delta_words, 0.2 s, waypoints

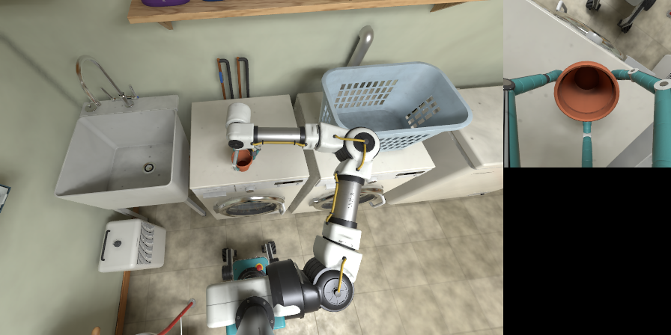R -45 806 418, 0 100 0, -99 0 -13, 84, tips 0 -49 199, 42 24 199, -41 24 199. Base. Head -8 65. Camera 872, 0 91 42, 100 0 0

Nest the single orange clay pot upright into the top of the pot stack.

R right 3 up 61 near 10 tipaway 0 close 15t500509499i488492499m511493499
